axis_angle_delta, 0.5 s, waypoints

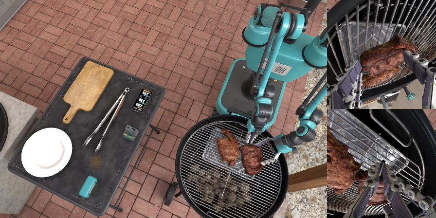R 615 -2 717, 25 12 -96, -42 91 0, 7. L 668 73 726, 41 -44 -80, 88 41 22, 97. Camera 1162 -276 2059, -36 -16 -92, -41 91 0

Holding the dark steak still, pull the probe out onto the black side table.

right position: -0.4 -0.1 -0.1; rotation: -0.20 0.67 0.72 1.4; gripper: 0.0
left position: 0.4 0.2 0.2; rotation: 0.34 -0.76 0.56 1.2; gripper: 9.5
